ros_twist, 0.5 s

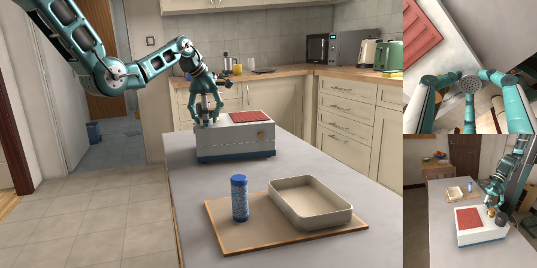R 568 27 944, -1 0 -100, -97 25 0, 37, tips 0 -26 153, 24 14 152, -24 14 152. Base. Camera -52 -644 1178, 63 72 -29, 73 -68 -8

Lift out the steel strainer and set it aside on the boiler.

twist: {linear: {x: 0.001, y: 0.000, z: -0.009}, angular: {x: 0.00, y: 0.00, z: 0.00}}
gripper: {position: 0.023}
thumb: {thumb_x: 0.000, thumb_y: -0.017, thumb_z: 0.006}
index: {index_x: 0.018, index_y: 0.010, index_z: 0.009}
middle: {middle_x: -0.016, middle_y: 0.010, middle_z: 0.008}
cmd_vel: {linear: {x: 0.000, y: 0.000}, angular: {z: 0.000}}
